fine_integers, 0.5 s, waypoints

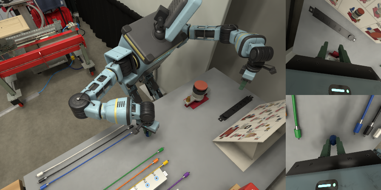R 398 -373 29, 0 0 -100, -96 -28 0, 18. L 622 144 180, 0 1 -100, 16 -99 0, 35. Base. Camera 718 -681 884, -48 43 -77, 70 72 -4
39775,-37346,2899,-25081,18879,37,1845,62249,14369,18006,-31263,-2557,-78,3468,0,0,0

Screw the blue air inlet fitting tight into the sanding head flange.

40819,-29663,8813,-27736,14739,-9,1,62242,14382,18017,-31264,-2558,-80,3468,-14,3,-1
